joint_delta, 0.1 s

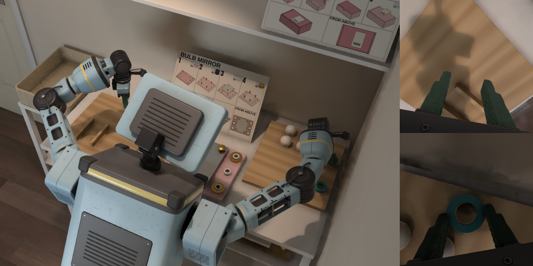R joints 132 41 -105 50 -104 78 -107, 702 -514 59, 20 -39 -90, -88 -48 1, 49. L joints 136 56 -81 97 98 -107 -18, 525 337 173, 1 0 -100, -87 -49 -1, 43. Torso joints 286. Base. Camera -596 -493 1470, 62 27 -74, 42 -91 2

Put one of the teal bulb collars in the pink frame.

R544538495630492546562490 L500499500499500500500500 B500500500
